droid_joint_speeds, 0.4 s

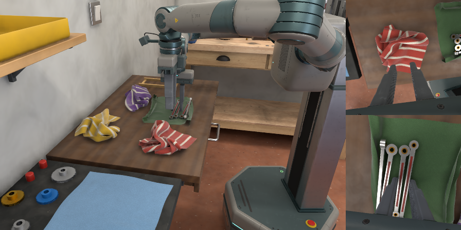R joints 89 5 -91 90 -92 88 6, 568 87 824, 0 0 -100, 98 -20 0, 25. L joints 123 50 -121 100 110 -83 31, 595 345 961, -1 0 -100, -22 -98 0, 30. Torso joints 591. Base. Camera 594 1178 1333, -1 -89 -45, -100 1 1

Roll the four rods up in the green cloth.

[0.00, 0.00, 0.00, -0.01, 0.00, 0.00, -0.01, 0.91, 0.00, 0.00, 0.00, 0.00, 0.00, 0.00, 0.00, 0.77, 0.000, 0.000, 0.000, 0.000]
